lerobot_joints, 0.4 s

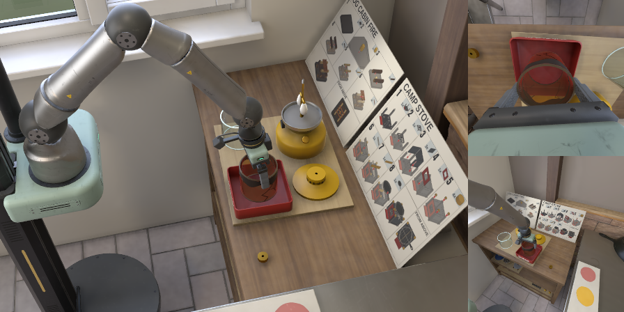R joints 13 38 1 106 2 31 -19, 560 -104 917, 11 1 -99, -10 100 0, 103. Torso joints 580. Base. Camera 329 -1199 2209, 10 66 -74, 98 -20 -5
{"j1.pos": 13.2, "j2.pos": 37.9, "j3.pos": 1.4, "j4.pos": 105.7, "j5.pos": 2.2, "j6.pos": 30.6, "j7.pos": -19.4, "grip.pos": 93, "t1.pos": 579.5, "forward.pos": 0.0, "left.pos": 0.0, "turn_left.pos": 0.0}

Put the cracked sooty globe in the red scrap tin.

{"j1.pos": 13.2, "j2.pos": 40.0, "j3.pos": 1.4, "j4.pos": 106.0, "j5.pos": 2.2, "j6.pos": 28.0, "j7.pos": -19.5, "grip.pos": 91, "t1.pos": 579.6, "forward.pos": 0.0, "left.pos": -0.1, "turn_left.pos": 0.0}
